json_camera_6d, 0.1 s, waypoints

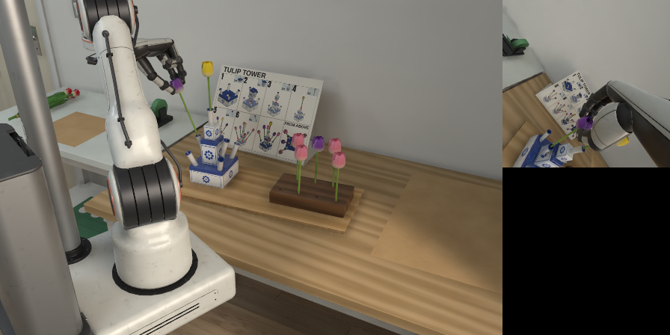R -242 -261 1566, 54 72 44, 38 -67 64, 25, tips 21 43 177, 33 88 178, 9 90 178, -14 61 80, -31 59 72. Base. Camera 850, -2 -87 -49
{"arm": {"position": [-0.242, -0.261, 1.566], "rotation": [-0.752, 0.180, 0.634, 0.376, -0.673, 0.637], "gripper": 0.025, "thumb": [0.021, 0.043, 0.177], "index": [0.033, 0.088, 0.178], "middle": [0.009, 0.090, 0.178], "ring": [-0.014, 0.061, 0.080], "little": [-0.031, 0.059, 0.072]}, "base": [0.000, 0.000, 0.000]}

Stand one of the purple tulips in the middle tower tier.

{"arm": {"position": [-0.239, -0.255, 1.569], "rotation": [-0.752, 0.180, 0.634, 0.379, -0.668, 0.640], "gripper": 0.011, "thumb": [0.021, 0.056, 0.173], "index": [0.033, 0.084, 0.176], "middle": [0.009, 0.083, 0.176], "ring": [-0.015, 0.060, 0.080], "little": [-0.030, 0.059, 0.073]}, "base": [0.000, 0.001, 0.000]}
